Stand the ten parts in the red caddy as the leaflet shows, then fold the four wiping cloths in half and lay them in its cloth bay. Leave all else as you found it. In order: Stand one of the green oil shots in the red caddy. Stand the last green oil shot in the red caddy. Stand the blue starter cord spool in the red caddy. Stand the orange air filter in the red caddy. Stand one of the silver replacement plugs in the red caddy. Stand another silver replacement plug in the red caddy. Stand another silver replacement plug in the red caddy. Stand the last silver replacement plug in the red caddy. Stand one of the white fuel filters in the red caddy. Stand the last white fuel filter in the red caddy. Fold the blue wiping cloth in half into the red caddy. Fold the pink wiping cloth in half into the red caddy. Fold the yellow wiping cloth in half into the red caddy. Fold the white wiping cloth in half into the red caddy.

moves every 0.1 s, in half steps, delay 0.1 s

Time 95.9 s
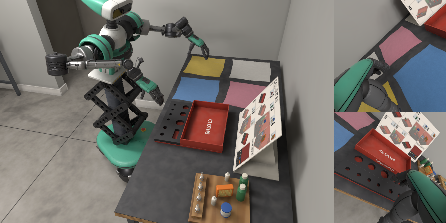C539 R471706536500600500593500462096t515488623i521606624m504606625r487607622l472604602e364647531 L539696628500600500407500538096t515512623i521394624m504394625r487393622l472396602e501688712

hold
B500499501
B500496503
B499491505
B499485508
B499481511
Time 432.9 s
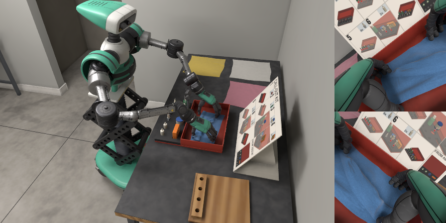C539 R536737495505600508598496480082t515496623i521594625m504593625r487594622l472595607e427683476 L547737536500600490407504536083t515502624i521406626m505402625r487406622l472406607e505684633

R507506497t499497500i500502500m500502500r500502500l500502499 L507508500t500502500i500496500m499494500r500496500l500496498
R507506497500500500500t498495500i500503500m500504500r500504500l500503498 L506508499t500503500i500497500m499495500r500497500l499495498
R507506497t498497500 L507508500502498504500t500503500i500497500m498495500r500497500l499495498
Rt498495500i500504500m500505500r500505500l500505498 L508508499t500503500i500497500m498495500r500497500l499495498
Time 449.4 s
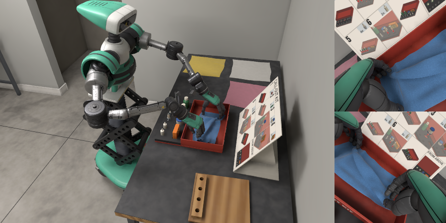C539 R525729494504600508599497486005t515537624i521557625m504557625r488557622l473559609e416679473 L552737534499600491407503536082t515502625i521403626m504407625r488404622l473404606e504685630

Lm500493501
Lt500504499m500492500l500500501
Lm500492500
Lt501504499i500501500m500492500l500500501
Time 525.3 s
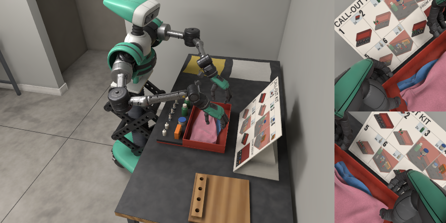C539 R547712495501600509599500489053t515513624i521581625m503581626r487581622l472583610e439676494 L561712540497600492410501544053t515487624i521419626m504419625r487419622l473417609e533668641

R491464582501500498500 L488464584l500499500e532480586
R493466590t500499500 L489466592e528486593
R494474596 L494474596500502500500e522490594
R499482599500502500500e520498502 L499480599e516492599
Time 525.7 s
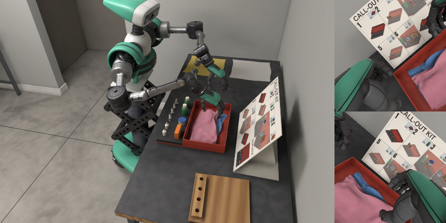C539 R546706514502600509599499489054t515512624i521581625m503581626r487582622l472584610e439675494 L559706559498600491410502544055t515488624i521418626m504418625r488418622l473416609e539664660

R503490600 L502490602e509498599
R506494599 L507494602e502502599
R504500598500500500500 L507500602502502501500e494504599
R506498599 L508498601
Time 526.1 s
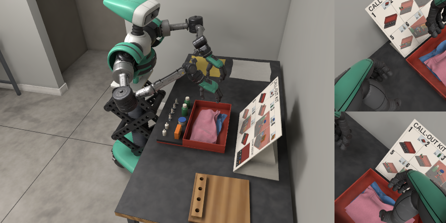C539 R547704538503600509599498488054t515512624i521581625m504581626r487582622l472584610e448676495 L560704583498600491411502545055t515488624i521418626m504418625r488418622l473416609e540664682

R505498601 L508498601
R505498601500502500500 L508498601502502501500
R506498599e570508525 L508500601
R506498599e574504530 L508498601
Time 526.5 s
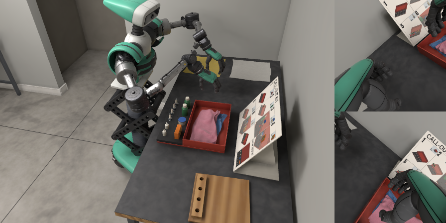C539 R548704556503600509599498487054t515512624i521581625m504581626r487582622l472584609e462679499 L562704601498600491411502546055t515488624i521418626m504418625r488418622l473416609e534666703

R505496601 L508498601
R503498600498500499500 L506500599502502501500e443502589
R506496599498502499500 L506498599e435496582
R506498599 L508498601
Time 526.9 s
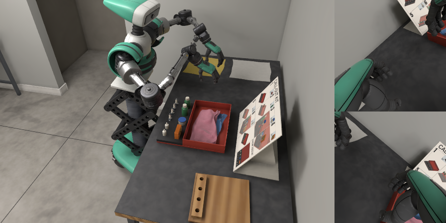C539 R550704578504600508599497487054t515512624i521581625m504581626r487582622l472584609e478680508 L563704623498600491411502546055t515488624i521418626m504418625r488418622l473416609e522666722

R505498601 L508498601500502500500
R503500600 L506500599
R504500598501502498500 L507500598
R504506598 L507504598
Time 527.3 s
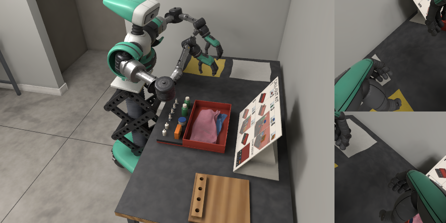C539 R551704599504600509599497486054t515512624i521581625m504581626r487582622l472584609e493680522 L565704644498600491412502547055t515488624i521418626m504418625r488418622l473416609e506667736

R504510598e554494577 L507510598
R504518598498500499500 L507516598500502500500
R503524597 L507524598
R504524596501502498500 L507526598
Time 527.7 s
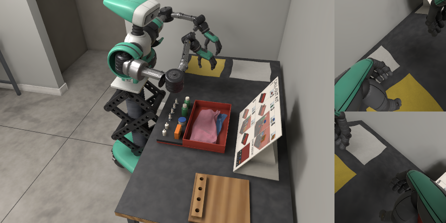C539 R552707620504600508599497485054t515512624i521581625m504581626r487582622l472584609e504680539 L567707665498600491412502548055t515488624i521418626m504418625r488418622l473416609e489668743

R504526596 L506528597
R504526596e521498585 L505528594500502500500e444504510
R502526594e519476581 L507526595
R505524591501502498500e515452579 L506526592
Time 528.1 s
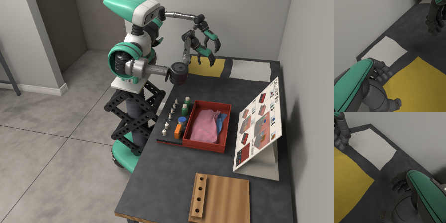C539 R553713640504600508599497484054t515512624i521581625m504581626r487582622l472584609e509679557 L568713686498600490413503549055t515488624i521418626m504418625r488418622l473416609e476668746

R503524583e510446573 L505526584
R503518568e503460566 L505518569
R502514550e499484550 L504514554502502501500
R501508533 L503510534
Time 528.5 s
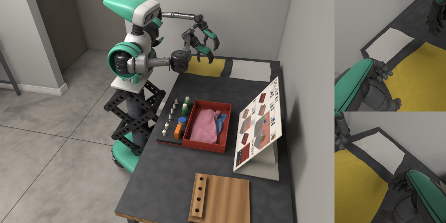C539 R554717656505600508599497483054t515512624i521581625m504581626r487582622l472584609e510671571 L569718701497600491413502549055t515488624i521418626m504418625r488418622l473416609e471668746

R500506517 L502506518
R500502507 L500502507
hold
hold
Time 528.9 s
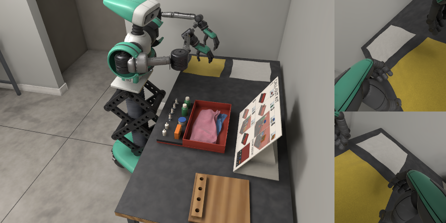C539 R554718658505600509599497483054t515512624i521581625m504581626r487582622l472584609e509672574 L570719704497600491413502550055t515488624i521418626m504418625r488418622l473416609e471668746

R500502500 L498502499
R500508500498500499500 L500508500
R497518500 L500518500
R496528499 L498528499
R496540499 L497538500
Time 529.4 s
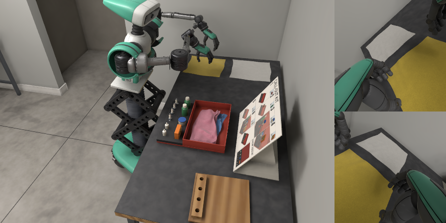C539 R553721658505600508599496483054t515512624i521581625m504581626r487582622l472584609e509673574 L569721704497600491413502549055t515488624i521418626m504418625r488418622l473416609e471668746

R496548499e499532502 L497546500
R494552501e495546504 L497548500500500497500
R494550501e492554504 L496548499
R494542501e489550505 L497540500
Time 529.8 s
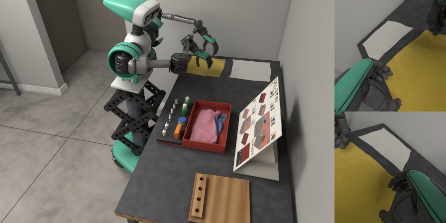C539 R552732658505600508599496484054t515512624i521581625m504581626r487582622l472584609e508682574 L569732704498600491413503550055t515488624i521418626m504418625r488418622l473416609e471668746

R496536499498502499500e489546505 L497534500
R498522499e490534503 L497522500
R497514500e494524501 L497512500
Re497512500 L500504500
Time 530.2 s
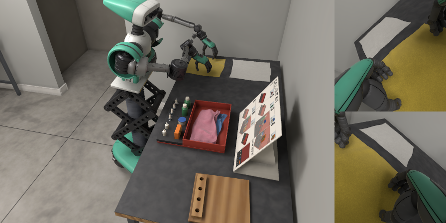C539 R552737658506600507598496483054t515512624i521581625m504581626r487582622l472584609e506689575 L568738704498600491413503550055t515488624i521418626m504418625r488418622l473416609e472668746

hold
R500498500
hold
R500500500
R500502500 L500502500
R500504500 L500504500
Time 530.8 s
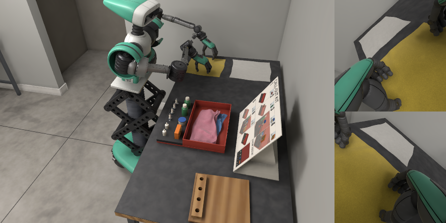C539 R552738658506600507598496483054t515512624i521581625m504581626r487582622l472584609e506690575 L569738704498600491413503550055t515488624i521418626m504418625r488418622l473416609e472669746

R500504500 L500504500
R500504500 L498504499
R500506500 L498506499
R500506500 L498506499
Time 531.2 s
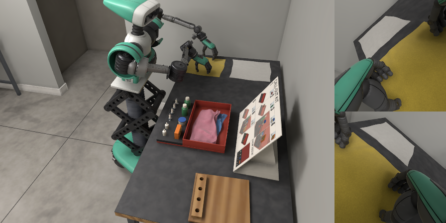C539 R552739659506600507598496483054t515512624i521581625m504581626r487582622l472584609e506691575 L568739704498600491413503550055t515488624i521418626m504418625r488418622l473416609e473669746

R500504500 L500506500
R500506500 L500506500
hold
hold
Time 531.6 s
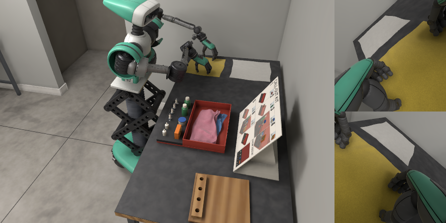C539 R552740659505600508598496483054t515512624i521581625m504581626r487582622l472584609e506691575 L569740704498600491413503550056t515489624i521418626m504418625r488418622l473416609e473669746

L500506500
hold
Rt501499501
Lt501499500
Rt500500501m500499500r500498500l500498500 Lt500497500i500502500m500502500r500502500l500502500
Rt501505499i500497500m501498499r500494500l500494500 Lt501491500i500504500r500506500l500506500
R500504500500500500500t500502500i500498501m500497500r500498500l500499500 Lt501483498i500508499m500504499
Rt500503500m500499500r500495500l500496500 Lt502476496i499511498m500506499r500505500l500504500
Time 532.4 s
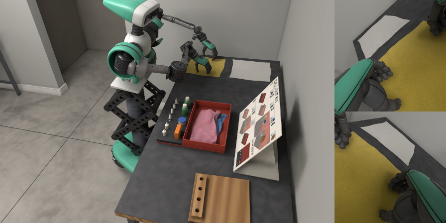C539 R552740659505600508598496483052t515513624i521580625m504580625r487579622l472580610e506691575 L568740704498600492413502550053t515488624i521421626m504420625r488421622l473420609e473669746

Rt501509499i500496500m500497500r500496500l500497500 L501506498498498499500t502477496i499510499m500507499r500504500l500503500
R503504500t500504500m500497500r500498500l501498500 Lt501483496i500509499m500508499r500505500l500505500
R503504500500500497500t501506499m500498499r500497500l501497500 Lt500493499m500508500r500507500l500507500
Rt501500500i500498500m500498500r500499500l500499500 L497504500498500499500t499500501r500507500l500507500
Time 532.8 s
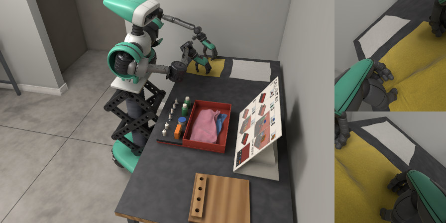C539 R552740659505600508598497483046t515515624i521576625m504577625r488575622l472578610e506691575 L569740703499600491413503549019t517463620i521433624m504426624r488427622l473425609e473669746

R503504500500500497500t500503500m500499500r500496500l500496500 L499506502t499504502m500505500r500506500l500506500
Rt501510499i500496499m500498500 L499506502500500500500t499505502i500500501m500505500r500505500l500505500
R501504498500500497500t500506500i500496500m500496500r500498500 Lt499506502i500499501m500504500
Rt500502500i501500500m500500501r500499500l500498500 L496508502t500505502i500498501l500502500
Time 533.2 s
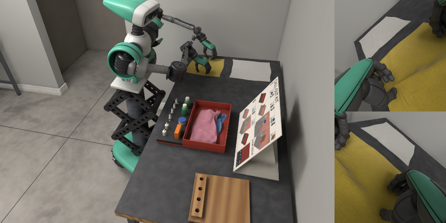C539 R552740659506600508598496483043t515516624i521573625m504575625r488572622l473574610e506691575 L569740703500600490413505549020t516466622i521434624m504429625r488435622l472432609e473669746

R503504500t501510499i500496500m500498500r500497500l500497500 Lt500504501r500501500l500502500
Rt500503500i500499500m500498500r500501500l500501500 Lt500504501r500501500
Rt500502500i500501500m500499500r500501500l500501500 L498508503t500505501m500504500
Rt501510499i500497500m500497500r500497500l500497500 Lr500501500
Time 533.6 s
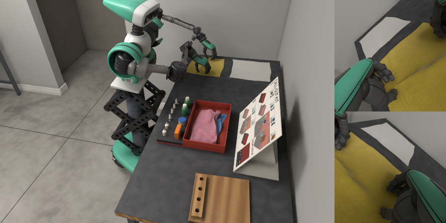C539 R552740659506599508598495483039t515517624i521570625m504572625r488571622l472573610e506691575 L569740703501600490413505549022t515468623i521433625m504429625r488436622l472435609e473669746

Rt500504500i500499500r500499500l500499500
R503504500t500503500i501500500m500499500r500498500l500498500 Lt500505501i500499500m500502500r500499500l500498500
R506504499t500508499i500498499m500498499r500496500l500496500 L495506504t500505501r500496500l500496500
Rt500503500i500498500m500498500r500499500l500499500 L496506502499500502500t499506501i500498500r500494500l500494500
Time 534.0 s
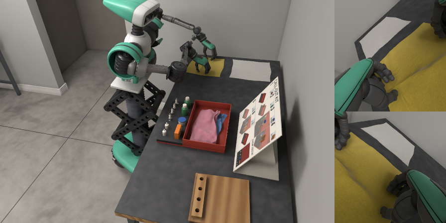C539 R552740659507599508598495483037t515518624i521570625m504570625r488569622l472571610e506691575 L569740703501600490413505549024t516470623i521432625m504429625r488436622l472434609e472669746

R506504499t500502500i500497500m500496500r500498500l500498500 Lt500504501m501500500r500497500l500497500
R506502499t500501500i500498501 Lt500498500i500502500m500502500r500502500l500502500
R507504497t501508499i500499500m500500499r500497500l500497500 L498506503500500500500t501492498i500505499m500503499
Rt500504500i500499500m500498500 Lt501485496i500509498m500505498
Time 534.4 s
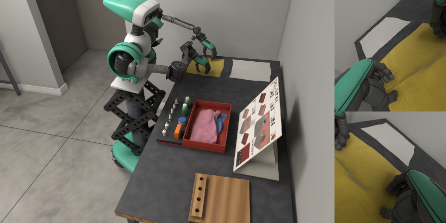C539 R552739659506599508598495483035t515517624i521567625m504567625r488567622l472568610e506691575 L569740703501599490413506549025t516470623i521432625m504429625r488434622l472431609e472669746

R506502499t500503500i500498500r500496500l500496500 Lt501483495i500509498m500506498
R506502499t500508499i500497499m500499500r500497500 Lt501488496m500506499r500501500l500501500
R506504499t500505500i500499500m500499500r500499500l500499500 Li500504499m500506499r500502500l500502500
Rt501506499i500499500r500498500l500498500 Lt500499500r500502500l500503500
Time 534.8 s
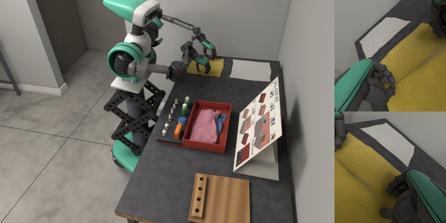C539 R553740659507599508598495483030t515520624i521564625m504566625r488563622l472564610e506691575 L569740703501599490413506549002t517454619i521441623m504432624r488436622l472433609e472669746

R504502498t501513498i500496499m500497499r500498500 Lt499502502i500501501m500504500r500502500
Rt500507500i500497500m500497500r500501500l500501500 Lt499505503i500499501m500502501r500502500l500502500
Rt500505501r500501500 Lt499506503i500498501r500502500l500502500
Rt500502501 Lt499506503r500503500l500503500
